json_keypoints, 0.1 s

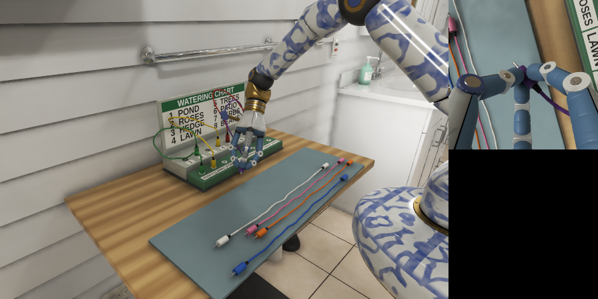R 499 201 81, -29 46 -84, 69 -51 -52, 8, tips 0 -8 145, 13 6 147, -12 5 147. Base. Camera -53 631 446, 76 -50 -42, -56 -83 -1
{"arm": {"points": [533.5, 145.2, 181.3, 489.6, 208.0, 87.9, 508.6, 194.0, 73.7], "thumb": [0.0, -8.3, 145.1], "index": [12.8, 5.6, 146.6], "middle": [-11.9, 5.1, 146.5]}, "base": [0.0, 0.0, 0.000]}

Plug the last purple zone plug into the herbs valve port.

{"arm": {"points": [522.4, 134.9, 182.3, 500.7, 207.3, 88.6, 513.8, 195.9, 78.8], "thumb": [0.0, -7.7, 144.8], "index": [6.0, 4.2, 144.0], "middle": [-6.0, 3.9, 143.4]}}
